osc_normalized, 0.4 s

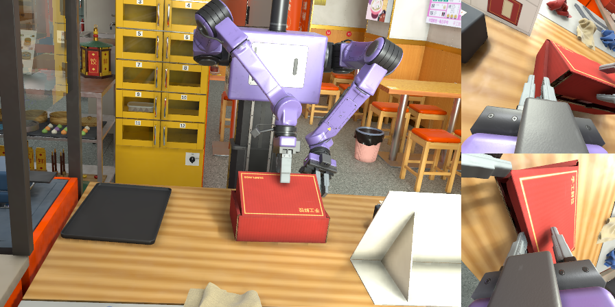R 493 -26 141, 31 0 -95, 95 0 31, 49. L 469 103 94, 84 -14 -52, 0 -97 25, 16. Base. Camera 1774 -346 650, -94 12 -32, 10 99 8

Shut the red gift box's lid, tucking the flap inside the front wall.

[-0.036, 0.000, -0.091, 0.007, -0.159, 0.001, -0.03, 0.000, 0.000, 0.000, 0.000, 0.000, 0.000, 0.67, 0.000, 0.000, 0.000]
